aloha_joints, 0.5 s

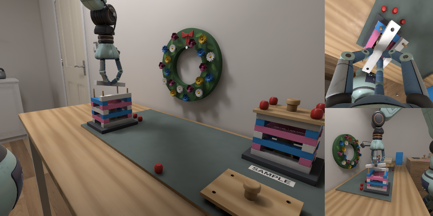R joints -23 15 108 -5 49 113, 411 176 198, 2 0 -100, 6 -100 0, 20, tips 0 -24 147, 13 10 144, -11 9 145. Torso joints 268. Base. Camera 53 -525 283, 67 70 -25, 73 -69 1
[-0.406, 0.264, 1.876, -0.087, 0.850, 1.968, 0.14, 0.000, -0.024, 0.147, 0.013, 0.010, 0.144, -0.011, 0.009, 0.145, 0.268, 0.000, 0.000, 0.000]

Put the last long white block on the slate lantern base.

[-0.413, 0.251, 1.904, -0.081, 0.834, 2.010, 0.03, 0.000, -0.016, 0.144, 0.014, 0.005, 0.144, -0.013, 0.004, 0.144, 0.268, 0.000, 0.000, 0.000]
